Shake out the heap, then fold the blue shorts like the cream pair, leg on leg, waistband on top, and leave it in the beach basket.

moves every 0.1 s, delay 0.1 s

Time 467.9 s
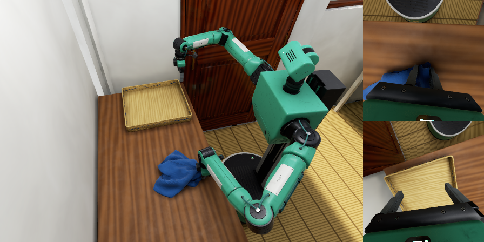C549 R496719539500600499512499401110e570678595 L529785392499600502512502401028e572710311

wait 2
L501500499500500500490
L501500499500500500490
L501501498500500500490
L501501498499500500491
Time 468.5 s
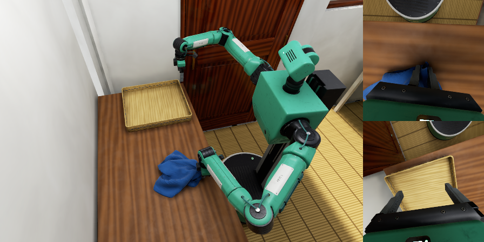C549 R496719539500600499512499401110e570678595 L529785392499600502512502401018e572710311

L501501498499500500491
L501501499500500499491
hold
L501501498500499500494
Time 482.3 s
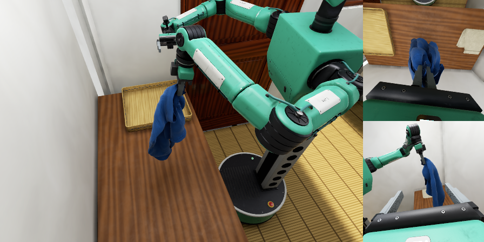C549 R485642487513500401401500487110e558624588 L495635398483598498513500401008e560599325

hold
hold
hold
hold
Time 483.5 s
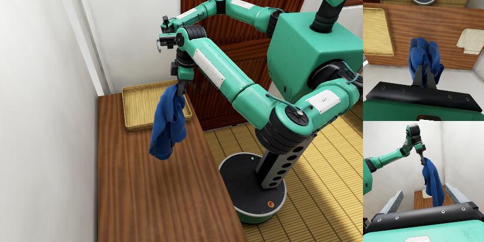C549 R485642487513500401401500487110e558624588 L495635398483598498513500401008e560599325

hold
hold
hold
hold
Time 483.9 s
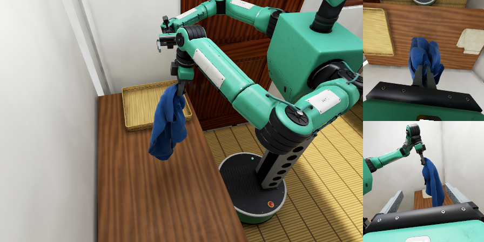C549 R485642487513500401401500487110e558624588 L495635398483598498513500401008e560599325

hold
hold
hold
hold
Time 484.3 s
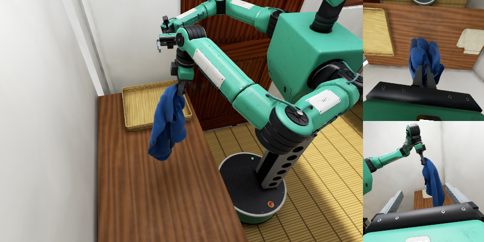C549 R485642487513500401401500487110e558624588 L495635398483598498513500401008e560599325

hold
hold
hold
hold
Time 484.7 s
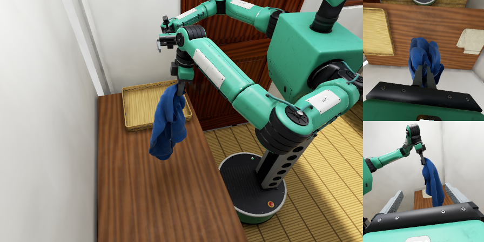C549 R485642487513500401401500487110e558624588 L495635398483598498513500401008e560599325

hold
hold
hold
hold
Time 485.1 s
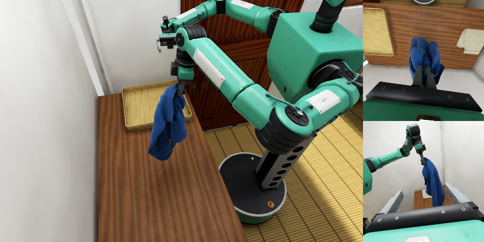C549 R485642487513500401401500487110e558624588 L495635398483598498513500401008e560599325

hold
hold
hold
hold
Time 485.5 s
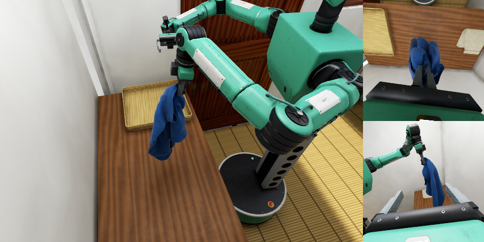C549 R485642487513500401401500487110e558624588 L495635398483598498513500401008e560599325

hold
hold
hold
hold
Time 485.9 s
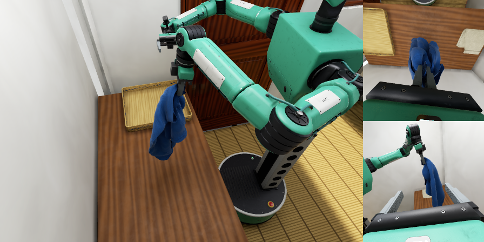C549 R485642487513500401401500487110e558624588 L495635398483598498513500401008e560599325

hold
hold
hold
hold
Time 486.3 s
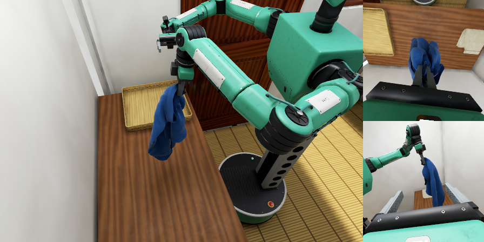C549 R485642487513500401401500487110e558624588 L495635398483598498513500401008e560599325

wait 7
R503499497500500498500 L501498499499496500500
R504498496500500496497 L500498498499492499500
R505498494501500493500 L500498497498488499500
R505498493502500490500 L499499496497485499500
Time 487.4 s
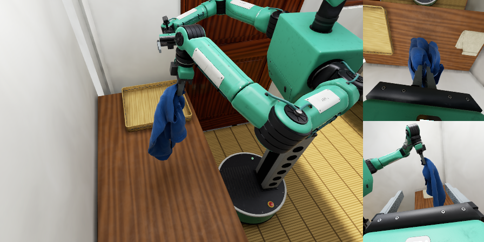C549 R486642486513500401401504487107e558624588 L495635397484599496520499402008e559598327

R506498492502500489500 L499499496497483498500
R506498492501500489496 L500498496497483498500
R506498491501500490500 L500498496497483498500
R506498491502500489500 L500498496497483498500e494493512
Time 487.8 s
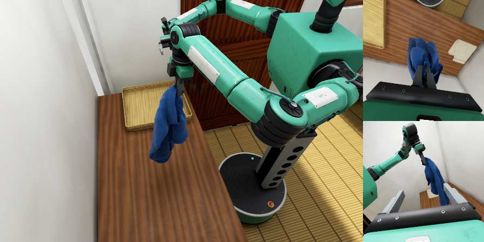C549 R487642483513500401403520487103e558623588 L494635396489599489542494410008e557596331

R505498491502500489500 L499498496497483498500e496488512
R506498491501500490496 L500498496497483498500e498483512
R506498491501500490500 L500498496497483498500e498481514
R506498491502500489500 L500498496497482498500e498481515
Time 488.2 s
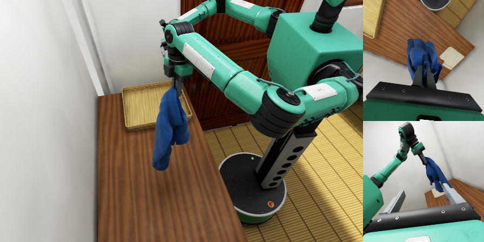C549 R489641480513500401407535488099e557622588 L493635395497598483563489423008e556590335

R506498491502500489500 L500498497497483498500e496488514
R506498491502500490496 L500498497497483498500
R506498491501500490500 L500499497496483498500e495493514
R506498490501500489500 L500499496496482498500e497488516
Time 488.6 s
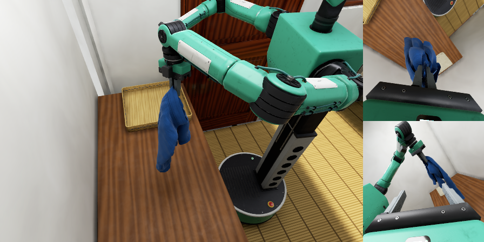C549 R491641477513500401414549489095e557620587 L492635394505598479579483441008e555585340

R506499491502500489500e495495495 L500498497497483498500e497489515
R506498491502500490496e494494495 L500497497497483498500e496491515
R506498490501500490500 L500498497497483498500
R506499490501500489500 L500498497497483498500e496494515
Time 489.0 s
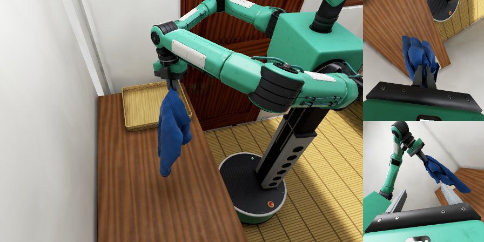C549 R492641474513500401421561490091e556619586 L491635393513597477589479460008e554582343

R506500490502500489500 L500499497498483497500
R506499490502500490496 L500497498498483497500
R506498490502500490500 L501498498499483496500
R506498489501500490500 L501499498501483495500e494502511
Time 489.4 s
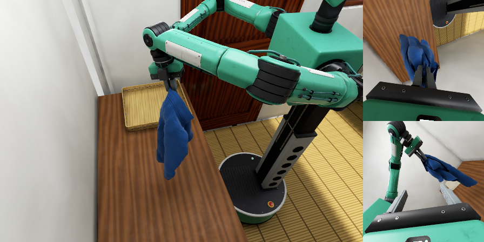C549 R494641469513500401433574491087e555618585 L491634393524595480595473487008e553581348

R506499489501500490500 L500499499502483495500
R506499490502500489496 L500497499501483496500
R506499490502500489500 L500498499501483496500
R506499489501500490500e493494493 L501498499501483495500
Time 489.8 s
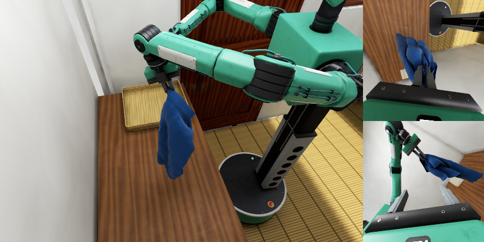C549 R496641465513500401445583493083e553617584 L490634393534593489594467509008e551582350

R506499489501500490500e493495493 L500498499501483495500e494507507
R506498489502500489496 L500498499501483495500
R507499489502500489500 L500498500502483495500
R507500489502500490500 L500499500502484495500
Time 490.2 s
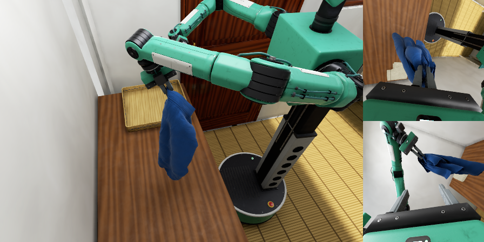C549 R498641461513500401459591495079e552615582 L489634393542591500586460530008e550584350

R506499489501500490500 L499498500501483495500
R505498488501500490496 L499498500501483495500
R506499488502500489500 L500498500501483495500
R506498488502500489500 L499498499501483495500
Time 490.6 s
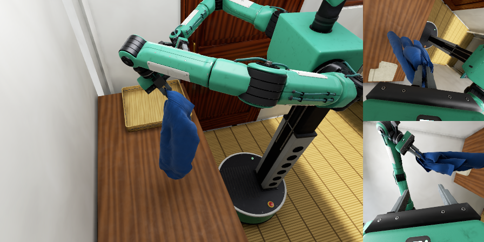C549 R499641457513500401473596496075e550614580 L488634393547587514574453548008e549587350

R506498489501500490500 L499498499501483496500
R507499489501500490496 L499498500502483496500
R507499488502500490500 L499498500502483495500
R506499488502500490500e492494491 L499498500501484495500e499506500
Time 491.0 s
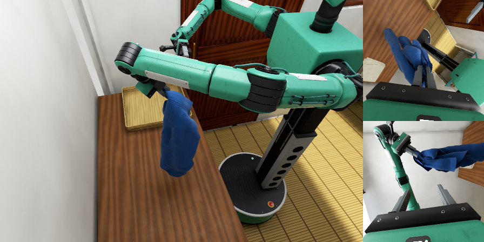C549 R501641453513500401487599498071e549613579 L487634393547584525559448562008e549589348

R505499490501500492500e493496492 L499498500501487496500
R504499494501500494500e495497494 L500497500501490497500
R503499497500500497500
L502498500500498499500
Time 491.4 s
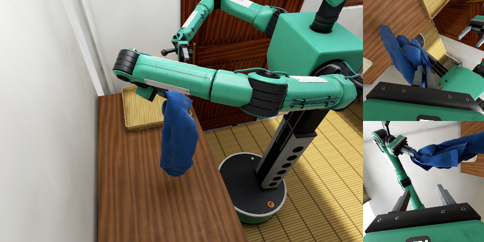C549 R503641449513500401499600500071e547611577 L486633394546581537543444571008e550590345

R502499500500500500500
hold
hold
hold
